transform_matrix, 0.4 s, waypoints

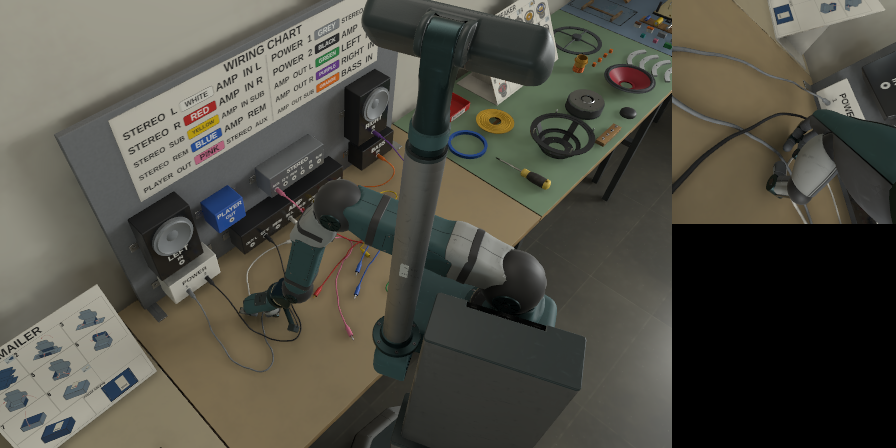R 82 564 -1, 25 7 -97, -29 96 0, 10, tips 17 29 106, 18 65 108, 6 43 74. Base. Camera -579 94 1326, 60 23 -77, 36 -93 0
matrix: -0.923 -0.292 0.251 0.082 -0.283 0.956 0.072 0.564 -0.261 -0.005 -0.965 -0.001; gripper: 0.010; thumb: 0.017 0.029 0.106; index: 0.018 0.065 0.108; middle: 0.006 0.043 0.074
base: 0.000 0.000 0.000

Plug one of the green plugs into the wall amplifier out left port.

matrix: -0.923 -0.281 0.263 0.081 -0.271 0.960 0.074 0.564 -0.273 -0.003 -0.962 -0.004; gripper: 0.003; thumb: 0.017 0.034 0.106; index: 0.018 0.060 0.108; middle: 0.007 0.043 0.073
base: 0.000 0.000 0.001
